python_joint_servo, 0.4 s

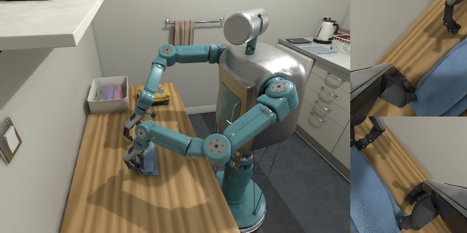R joints 100 20 -122 81 65 -45 70, 590 -108 40, -14 -2 -99, 98 13 -14, 42, tips 15 19 124, 22 75 125, 4 75 125. L joints 68 17 -64 68 45 -75 36, 601 111 40, -26 4 -96, -95 14 27, 1, tips 14 -33 125, 21 -49 125, 4 -49 126. Torso joints 278. Base. Camera 613 806 772, -21 -80 -56, -97 25 0
right.servo_j([1.743, 0.356, -2.127, 1.408, 1.138, -0.778, 1.227])
right.gripper.move(0.042)
right.move_thumb(0.015, 0.019, 0.124)
right.move_index(0.022, 0.075, 0.125)
right.move_middle(0.004, 0.075, 0.125)
left.servo_j([1.190, 0.304, -1.112, 1.191, 0.780, -1.311, 0.634])
left.gripper.move(0.001)
left.move_thumb(0.014, -0.033, 0.125)
left.move_index(0.021, -0.049, 0.125)
left.move_middle(0.004, -0.049, 0.126)
torso.move(0.278)
base.move(0.000, 0.000, 0.000)

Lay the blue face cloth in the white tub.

right.servo_j([1.748, 0.344, -2.113, 1.364, 1.174, -0.778, 1.177])
right.move_thumb(0.015, 0.018, 0.125)
right.move_index(0.021, 0.075, 0.125)
left.servo_j([1.190, 0.304, -1.112, 1.190, 0.780, -1.311, 0.634])
left.gripper.move(0.000)
left.move_thumb(0.021, -0.077, 0.102)
left.move_index(0.018, -0.023, 0.110)
left.move_middle(0.006, -0.033, 0.117)
